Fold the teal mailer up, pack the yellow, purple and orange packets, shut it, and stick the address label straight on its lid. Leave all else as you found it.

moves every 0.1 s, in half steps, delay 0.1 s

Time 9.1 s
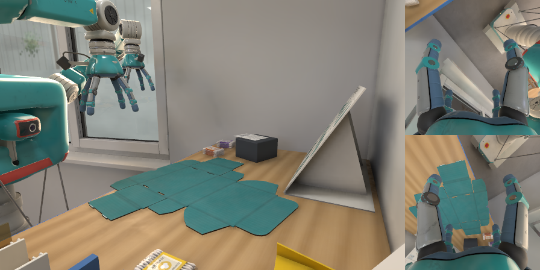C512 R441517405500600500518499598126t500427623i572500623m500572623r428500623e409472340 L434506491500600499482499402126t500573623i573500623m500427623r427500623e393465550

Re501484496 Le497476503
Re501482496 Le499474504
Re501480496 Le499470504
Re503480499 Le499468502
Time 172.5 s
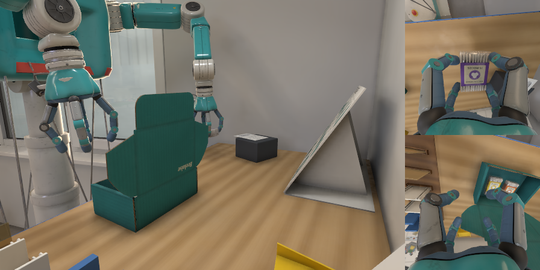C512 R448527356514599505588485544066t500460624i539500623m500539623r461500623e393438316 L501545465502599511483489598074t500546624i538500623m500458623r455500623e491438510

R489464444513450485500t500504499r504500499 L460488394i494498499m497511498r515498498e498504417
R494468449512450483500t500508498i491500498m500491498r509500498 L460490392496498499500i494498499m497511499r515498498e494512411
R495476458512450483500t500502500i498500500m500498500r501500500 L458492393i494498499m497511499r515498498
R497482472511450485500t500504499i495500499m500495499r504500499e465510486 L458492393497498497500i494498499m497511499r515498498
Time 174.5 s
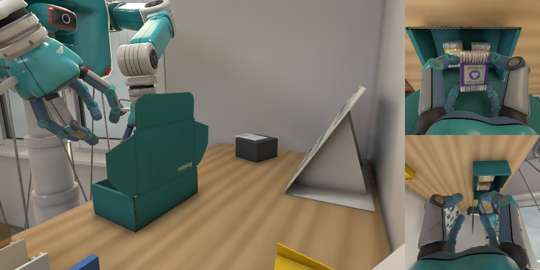C512 R459518340531582548476458588050t500469623i532500623m500532623r469500623e374450308 L468544388504600505480496598074t500546623i538500623m500458623r455500623e468455449

L501536490499502497500t499499500i496497499m495511498r515497497
L502544488497502497500t499499500i496497499m495511498r515497498
L503544492t499499500i496497499m495511498r515497498
L504538495t499499500i496497499m495511498r515497498
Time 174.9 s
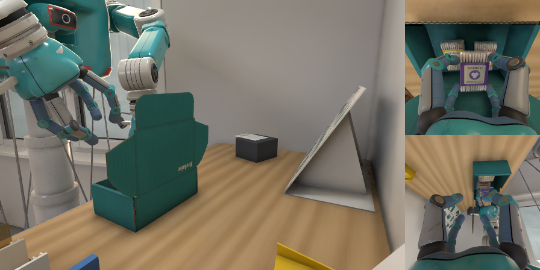C512 R459518340532582548476458588050t500469623i532500623m500532623r469500623e374450308 L469553385505600503481498598074t500546623i538500622m500458623r455500623e464461447

L501532498t499499500i496497499m495511498r515497498
L500526500t499499500i497497499m495511498r515497498
L500516500t499499500i497496499m495511498r515496498
L497508501i497497500m497508499r511497499
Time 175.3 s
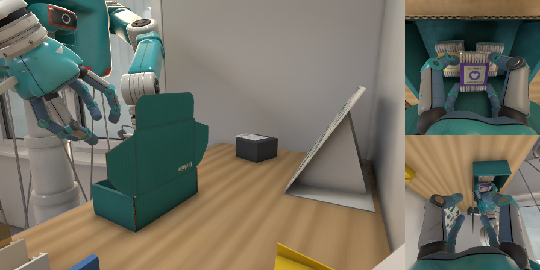C512 R459518340532582548476458588050t500469623i532500623m500532623r469500623e374450308 L470559385505600503481498598075t500547623i538500622m500458623r455500623e458468445

L497508501t500499500i499499500m499503500r504499500
L497506501t500499500i500500501m500499500r499500500
Lt500501500i501500500m500498500r498500500
Lt500502500i502500500m500497500r497500500
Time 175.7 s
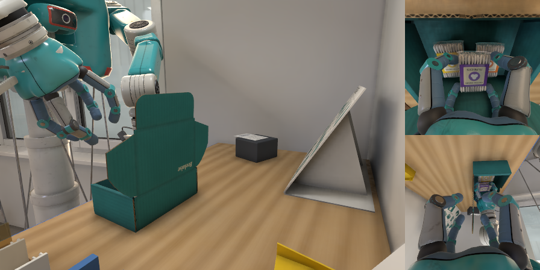C512 R459518340532582548476458588050t500469623i532500623m500532623r469500623e374450308 L470560385505600503481498598079t500548622i540500622m500456623r454500623e456470445

Lt500503500i503500500m500496500r496500500
Lt500506500i513500500m500491500r493500500
Lt500506501i515500500r495500500
Lt500502501i509500500m500495500r498500500
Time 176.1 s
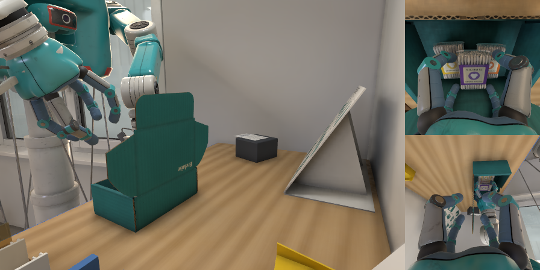C512 R459518340531582548476458588050t500469623i532500623m500532623r469500623e374450308 L469561385505600503481498598090t500554623i548500623m500450623r448500623e456470445

Lt500498500i502500500
Lt500497500
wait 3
L499490502
L499480502e515480501
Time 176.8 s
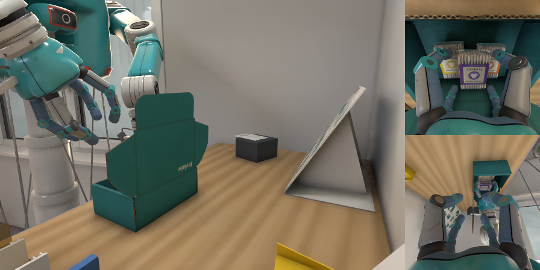C512 R459518340532582548476458588050t500469623i532500623m500532623r469500623e374450308 L470561385505600503481498598092t500553623i553500623m500447623r447500623e456470445

L497462503e528462503
L494444504t500498500i498500500m500502500r502500500e541448510
L492426516498500499500t500497500i493500500m500506500r506500500e558428522
L489416532494500498500i496500500m500503500r504500500e568414535
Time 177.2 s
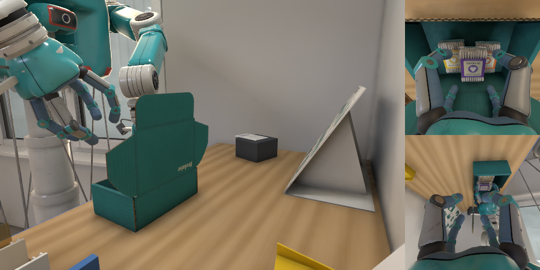C512 R459518340532582548476458588050t500469623i532500623m500532623r469500623e374450308 L469554385506600503481499598092t500552623i553500623m500448623r448500623e462462446

L504424558494500500500t500497500i495500500m500505500r505500500e571416551
L522440579495500503500t500495500i495500500m500505500r505500500
L538456593495500503500t500491500i495500500r505500500
L546462596496502501500t500491500i495500500m500505500r505500500
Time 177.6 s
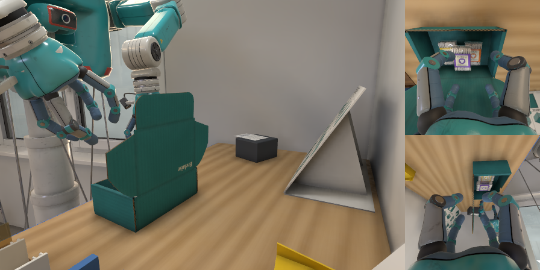C512 R459518340532582548476458588050t500469623i532500623m500532623r469500623e374450308 L471538396506600498481503598082t500548623i547500623m500453623r453500623e477445457

L546464583493514502500t500496500i495500500m500505500r505500500
Re500498500 L543462561488530504500t500495500i495500500m500505500r505500500e535464585
L544460546485542506500t500496500i495500500m500505500r505500500
L545460541484548505500t500495500i495500500m500505500r505500500
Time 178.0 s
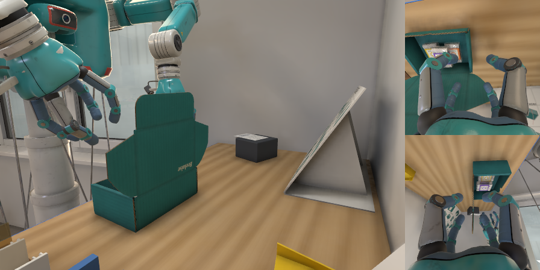C512 R459518340531582548476458588050t500469623i532500623m500532623r469500623e374450308 L481531413504600491491509599068t500540623i541500623m500459623r459500623e488435477

L547462537483550507500i495500500m500505500r505500500
L548464533483550507500t500496499i495500499m500506499r505500499
L546468526481550506500t500498500i499500500m500502500r501500500
L542472520482550504500t500498500i498500500m500503500r503500500
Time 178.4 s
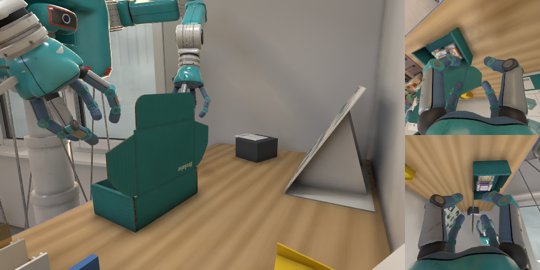C512 R459518340531582548476458588050t500469623i532500623m500532623r469500623e374450308 L491523421494597478526522594057t500535623i535500623m500464623r464500623e491433495

L540480513482552504500t500495499i493500499m500508499r508500499
L534488505480552502500t500500501i500500501m500501500r501500500
L528494499478550497500t500496499i496500499m500505499r504500499
L524496491475548492500t500501501i500500501m500499501r499500501e499532510
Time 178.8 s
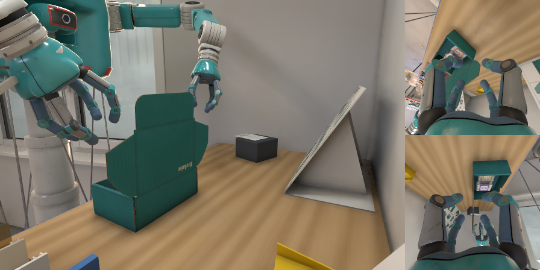C512 R459518340532582548476458588050t500469623i532500623m500532623r469500623e374450308 L499519423481593469556536574048t500531623i531500622m500469623r469500622e492439504

Re500498500 L518498483474546489500e498530499
L515498473472546489500e496534492
L513496466472546489500m500499500e496536482
L510500463474544489500e494540475
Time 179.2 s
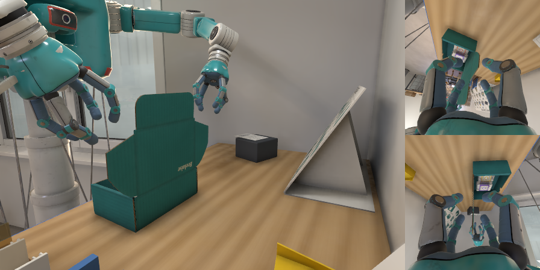C512 R459518340532582548476458588050t500469623i532500623m500532623r469500623e374449308 L504518419475588459580543542050t500532624i532500623m500469623r468500623e491446504

L507498466478536490500e496528473
L502498475485524493500e497518476
L500498487491512495500e497512489
hold
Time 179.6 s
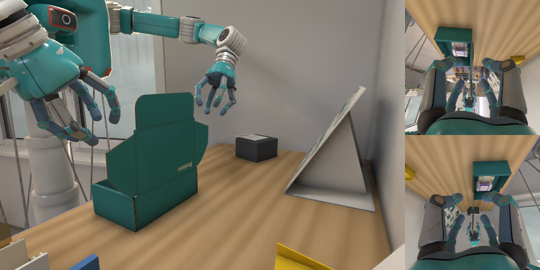C512 R459518340531582548476458588050t500469623i532500623m500532623r469500623e374450308 L506518412468582453590542514051t500532624i532500623m500468623r468500623e490452499

hold
L497496501500500500500
Ri499500500m500499500 Lt500499500m500501500r501500500
R499502504 L496500499
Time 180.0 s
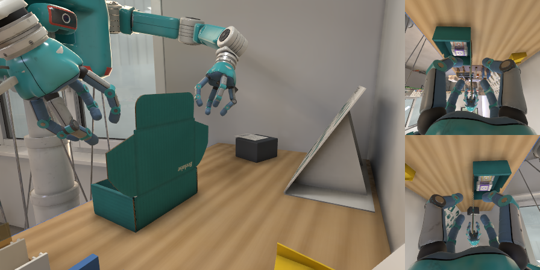C512 R459518340532582548476458588050t500469623i532500623m500532623r469500623e375450308 L506518412468582452590542511051t500532624i532500623m500468623r468500623e490453499

R502508507t500502500i498500500m500498500r502500500 L494508494t500497500i498500500m500502500r502500500
R504516512500502500500t500505499i494500499m500494499r506500499 L489518490t500495499i494500499m500506499r506500499
R506524515t500502500i498500500m500498500r502500500 L484524484t500497500i498500500m500502500r502500500
R507530517500502500500t500504499i494500499m500494499r505500499 L483528482t500495499i494500499m500506499r506500499
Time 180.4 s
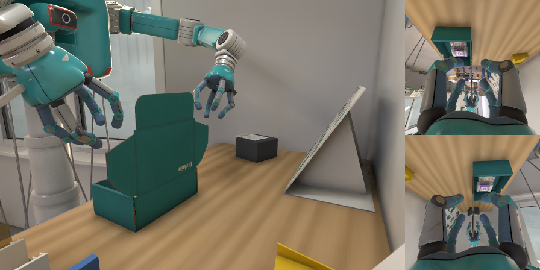C512 R460521342532582548476458588044t500471623i528500623m500528623r472500623e376451308 L504521410468582452590542511043t500528623i529500623m500472623r472500623e490455497

R509530518t500501500i499500500m500499500r501500500 L481530481502500501500t500498500i498500500m500502500r502500500
R508530520500502500500t500504499i494500499m500494499r506500499 L480532483t500496499i495500499m500505499r505500499
R508530520t500501501i500500501m500500501r500500501 L482530484t500500501i500500501m500500501r500500501
R506524515500502500500t500503499i495500499m500495499r504500499 L485522487
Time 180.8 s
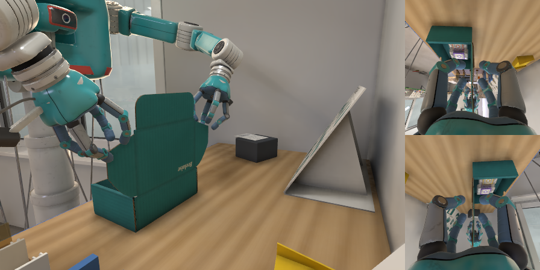C512 R462528346532582548478458588037t500474623i525500622m500524622r475500622e379456310 L501529406468582453590542511036t500525623i525500622m500475622r475500622e488459493

R503514509t500500501i501500501m500502501r499500501 L491514491
R500506506e508498503 L493506496
L496500499
Rm500501500
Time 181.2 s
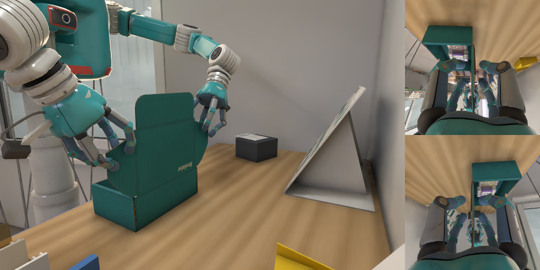C512 R463532348532582547478458588037t500475623i525500623m500525623r475500623e381458312 L499532404468582453590542511038t500526624i526500624m500474624r474500624e487462490

Rt500504500i497500500m500497500r503500500 Lt500496500i496500500m500504500r504500500
Rt500506500i494500500m500494500r505500500 Lt500493500i494500500m500506500r506500500
Rt500506500r506500500 Lt500493499i494500499m500506499r506500499
Rt500506500i494500500m500494500r506500500 Lt500493499i494500499m500506499r506500499
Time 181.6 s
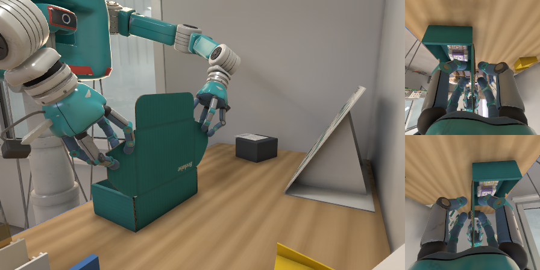C512 R463532348532582547478458588030t500479624i522500624m500522624r478500623e381457312 L499532404468582453590542511030t500521624i523500624m500478624r478500624e487462490

Rt500506500i494500500m500494500r506500500 Lt500494500i494500500m500506500r506500500
Rt500506500i494500500m500494500r506500500 Lt500495500i495500500
Rt500506500i494500500m500494500r506500500 Lt500495500i495500500m500505500r505500500
Rt500506499i494500499m500494499r506500499 Lt500494500i494500500m500506500r506500500
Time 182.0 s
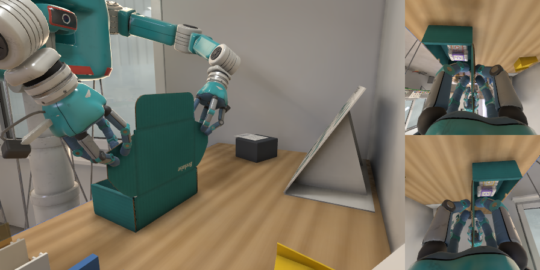C512 R463532348532582547478458588016t500486624i515500624m500516624r484500624e381457312 L499532404468582453590542511017t500514623i516500623m500484624r484500624e487462490

Rt500506499i494500499m500494499r506500499 Lt500495500i495500500m500506500r506500500
Rt500506500i494500500m500494500r506500500 Lt500494500i494500500m500506500r506500500
Rt500500499i497500500m500499500r505500500 Lt500494500i494500500m500506500r506500500
Rt500499499i500500499r505500500 Lt500499499i496500499m500501499r506500499
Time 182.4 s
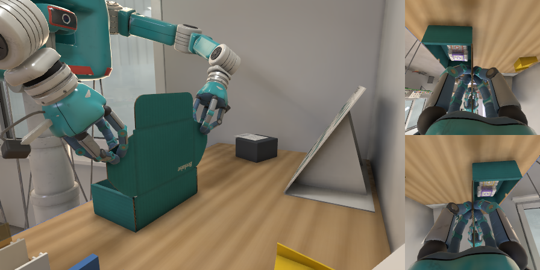C512 R463532347532582547478458588007t500491624i510500624m500511624r490500624e381457312 L499532404468582453590542511006t500509624i511500624m500489624r490500624e487462490

Rt500504498i495500497m500495497r504500498 Li499500499r505500499
Rt500512495i485500492m500485492r512500492 Lt500491495i489500494m500511494r510500494
Rt500517491i477500486m500477486r520500486 Lt500484492i481500489m500520489r517500489
Rt500518489i475500483m500475484r523500483 Lt500480488i474500482m500527482r524500482
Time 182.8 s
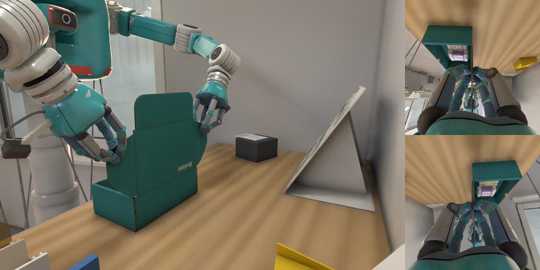C512 R463532348532582547478458588004t500492623i509500623m500509623r493500623e381457312 L499532404468582453590542511004t500508624i510500624m500490623r492500624e487462490

Lm500525483
Li476500483
Lm500524484
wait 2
R495496503500508500500 L497496503500494500500
R492496506500518500500 L492496506497484501500
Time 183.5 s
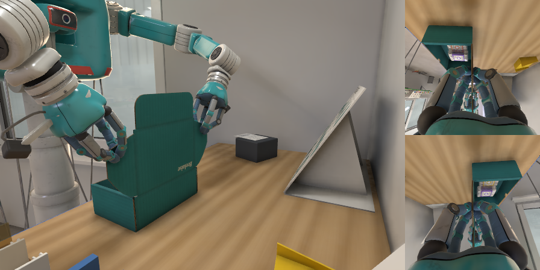C512 R463532348532582547478458588002t500493623i508500623m500508623r493500623e381457312 L499532404468582453590542511002t500507624i508500623m500492623r493500623e487462490

R486496510503530499500 L486496510497470501500e509484535
R483496513503540499500 L481496513497460501500e512472540
R483496513503540499500 L478496509497460503500e510470533
R484498516503538499500e496466492 L478496508497462503500
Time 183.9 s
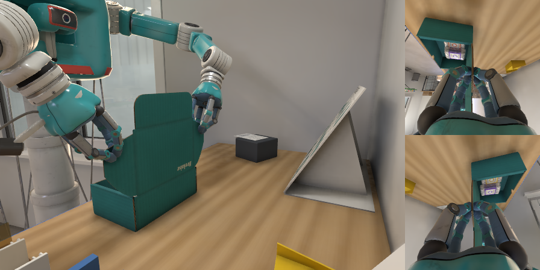C512 R461532349542581541496457590002t500493623i508500623m500509623r493500623e378453310 L497532405477581447586543529002t500507624i508500623m500492623r493500623e489458497

R486498516504536499500i477499485m500477484r522499484e493492496 L481496506495464503500
R485498518507532498500e477522494 L482496504495468503500
R487498519506530496500e463552496 L478496503494470504500
R489498520506532494500e458564499 L476496503492470506500e502492507
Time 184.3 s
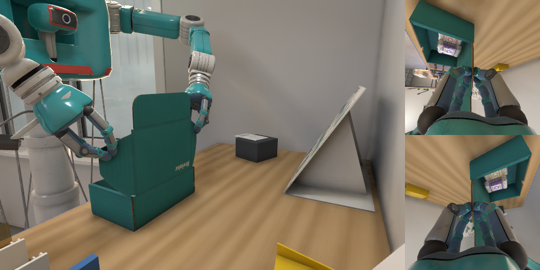C512 R459532352552580531518455587002t500493623i508500623m500508623r493500622e376451308 L494532406491580440575545548002t500507624i508500623m500492623r493500623e491451500

R491498520506532494500e463566504 L472498501492470506500e494540532
R494498523506532496500 L473500499492468504500e485578546
R495500528506536494500 L474500496490464505500e476592547
R494500532509540491500 L471500492487458506500
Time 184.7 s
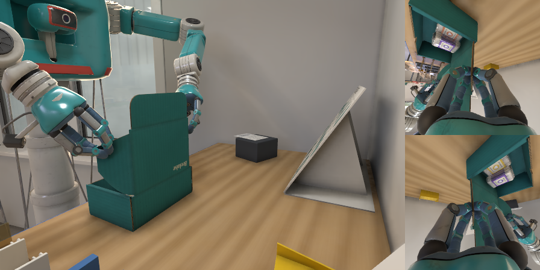C512 R456532355561577520536451579002t500493623i508500623m500508623r493500623e367463308 L489532407502577436562549562001t500507623i508500623m500492623r493500623e490456505

R495500534512542489500i477499484r523499483 L467500491485456508500
R501500536513544487500 L468500487485456508500
R502500537515544488500i476499483r523499483 L470502484484456509500
R504500537517542487500 L468502481482458511500
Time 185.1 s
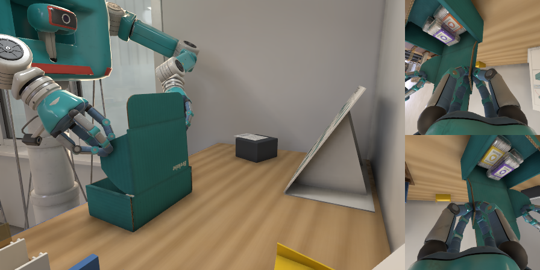C512 R455532359569572504555443561002t500494623i508500623m500509623r492500623e362480314 L485533407520572434538557573002t500506623i508500623m500491624r493500623e482475512

R506502538517540487500 L467502480480458510500
R506502538517538487500 L467504480480460510500
R502508537508532482500 L465510486480466502500
R494518538492522474500e482560566 L461518496480476485500i475501482m500526481e429570497
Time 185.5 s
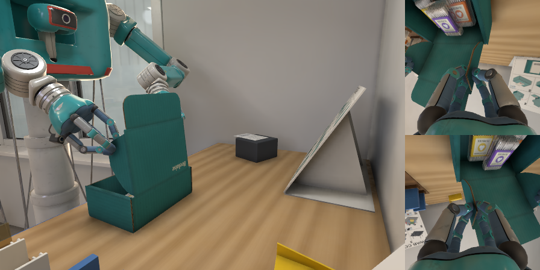C512 R455533364574566488566433534003t500494623i509500624m500510624r492500622e359495326 L481533405538566435509567573002t500506623i509500624m500490624r492500623e471492511

R484528537478514472500i474499481m500475482r524499484 L459530503480484470500
R475534536470510471500 L461538510483490463500
R475540532467510474500 L465544511486490460500
R480542527465510478500 L471548511490490461500
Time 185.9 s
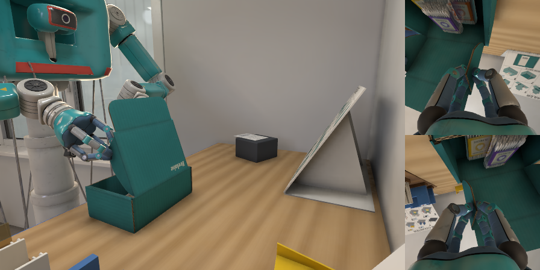C512 R452538368581547467557425533002t500494623i509500624m500509624r491500622e353508340 L475538407560547435512575565002t500506623i509500624m500491624r492500623e454506513

R487538521468506481500 L480544510494490466500
R492530516475504487500 L487536506496494473500
R496518513484502492500 L491524501499496485500
Rt500515490i474499481m500478484
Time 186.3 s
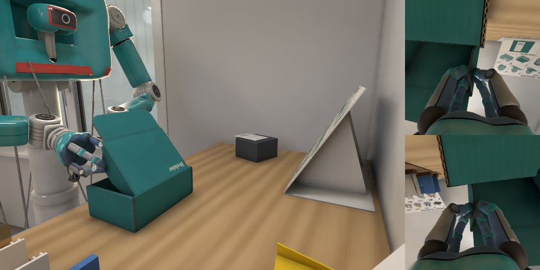C512 R448545371584526452549426546001t500494623i509500624m500508623r491500622e350514351 L471544409575525438527574562001t500506623i509500624m500491623r492500623e441514512

Lt500483489
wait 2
Lt500491495i486500492m500513492r513500492
Lt500499500i499500500m500501500r501500500
Lt500501500i501500500m500499500r499500500
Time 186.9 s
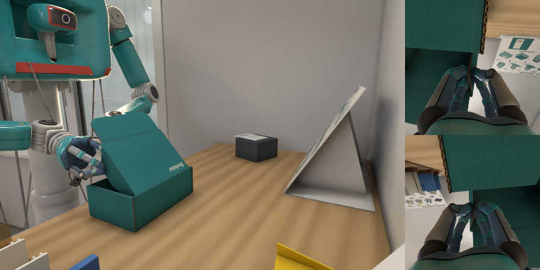C512 R447546371584523450548426547001t500494623i509500624m500508623r491500623e350514352 L471545410576523439528574562001t500506623i509500624m500491623r492500623e439514511

Lt500503500i503500500m500498500r497500500
L500506500t500504499i503500499m500497499r497500500
Lt500508499i507500499m500493499r494500499
Lt500518498i516500498m500485499r486500498
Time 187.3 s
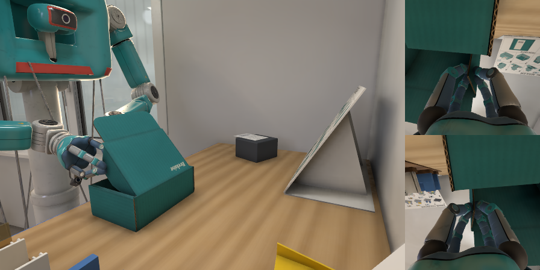C512 R448546372584523451548426547001t500494623i508500624m500508623r492500622e350514352 L470546409575523438528574562007t500510624i512500624m500489624r486500624e439514511

Lt500518499i514500499m500486500r483500497
Lt500510500r484500498
Li504500501r489500499
L498498506502502501500t500502501r498500501
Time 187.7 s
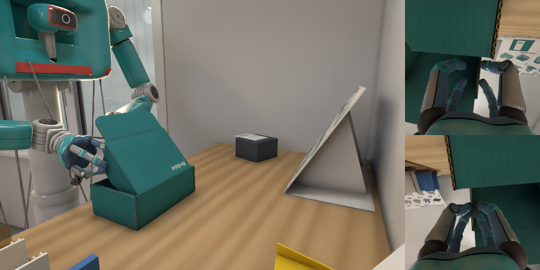C512 R448546372584523451548426548001t500494623i508500623m500508623r492500622e351514352 L470546409575524439528573562039t500528622i526500623m500476623r470500622e439514511

Ri475499481m499478485r523499484 L492494510503504505500t500501500
Ri475499481r523499484 L485492520503508509500e514490528
Ri475499481r523499484 L477488530503512516500r503500501e520484542
Ri475499481r523499483 L480484535504514520500i501500500m500498500r504500501
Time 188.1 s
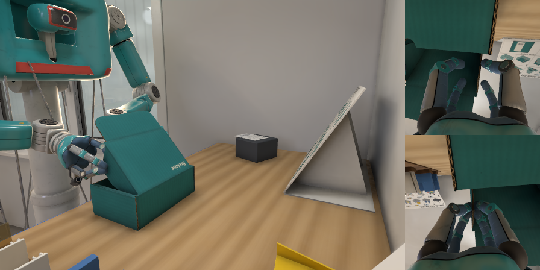C512 R448546372584523451548427548001t500494623i508500623m500508623r492500622e351514352 L469546411572527437527573563042t500529623i527500624m500474623r468500623e441513515

Ri475499481m499478485r523499484 L489482534507512523500t500499500i498500499m500501499r502500500
Ri475499481m499478485r523499484 L501478534510508527500
Ri475499481m499478485r523498484 L510476533512502534500t500501500i501500499m500499500r499500499
Ri475498481m499478485r523498484 L514478534513498536500t500506500i508500500m500492500r494500500
